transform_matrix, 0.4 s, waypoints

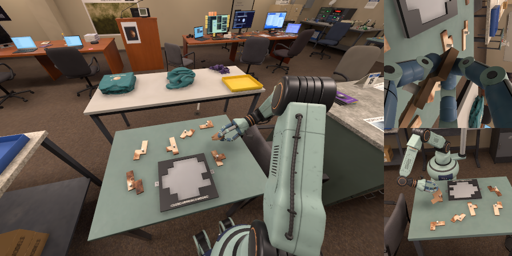R 410 -129 143, 8 90 -42, 64 28 72, 4, tips 0 -17 146, 5 4 146, -6 4 146. Base. Camera 49 180 663, 65 -26 -71, -37 -93 0
matrix: -0.765 0.639 0.078 0.410 0.327 0.281 0.902 -0.129 0.555 0.716 -0.424 0.143; gripper: 0.004; thumb: 0.000 -0.017 0.146; index: 0.005 0.004 0.146; middle: -0.006 0.004 0.146
base: 0.000 0.000 0.000

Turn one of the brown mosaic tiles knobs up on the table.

matrix: -0.424 0.892 0.157 0.445 0.385 0.021 0.923 -0.127 0.820 0.451 -0.353 0.155; gripper: 0.005; thumb: 0.000 0.000 0.138; index: -0.013 -0.008 0.132; middle: 0.013 -0.007 0.133
